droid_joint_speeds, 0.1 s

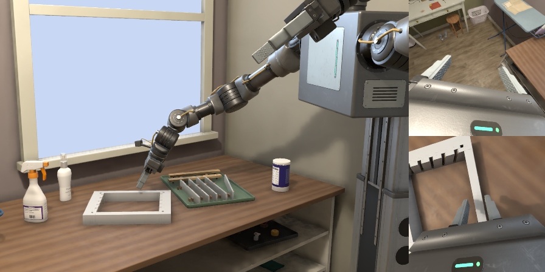R joints 38 44 -52 60 -35 -26 -100, 627 -486 68, 49 -6 -87, -13 -99 0, 36. L joints 14 107 15 130 -65 -8 -56, 474 496 610, 79 7 -61, -9 -97 -23, 110. Torso joints 839. Base. Camera 742 1266 630, -20 -96 -21, -98 20 1

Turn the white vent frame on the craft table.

[0.02, -0.03, -0.01, -0.07, 0.02, 0.03, -0.03, 0.67, -0.01, 0.01, 0.01, 0.00, 0.01, 0.00, 0.01, 0.00, 0.000, 0.000, 0.000, 0.00]
